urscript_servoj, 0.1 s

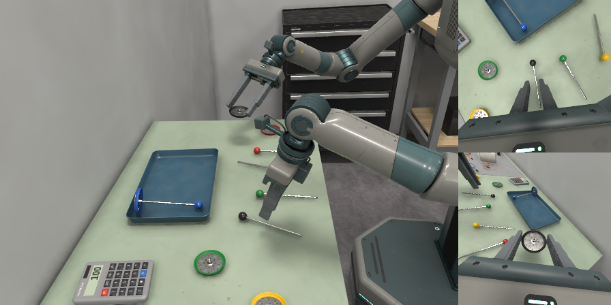R joints 40 9 -39 95 -137 63 -18, 711 102 123, 47 68 -56, 86 -49 13, 67. L joints 18 54 -7 103 -121 91 -2, 581 502 59, 30 -9 -95, -31 -95 -1, 26. Torso joints 777. Camera 508 1147 609, 20 -83 -52, -98 -19 -7
servoj([0.6920, 0.1578, -0.6834, 1.6619, -2.3986, 1.1065, -0.3064]) # right
rq_move(122) # right
servoj([0.3208, 0.9463, -0.1309, 1.7988, -2.1204, 1.5840, -0.0411]) # left
rq_move(204) # left
set_torso([0.777])

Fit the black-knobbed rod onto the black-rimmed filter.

servoj([0.6866, 0.2138, -0.7253, 1.8344, -2.2385, 1.1533, -0.4494]) # right
rq_move(142) # right
servoj([0.3224, 0.9451, -0.1301, 1.8003, -2.1207, 1.5942, -0.0164]) # left
set_torso([0.776])
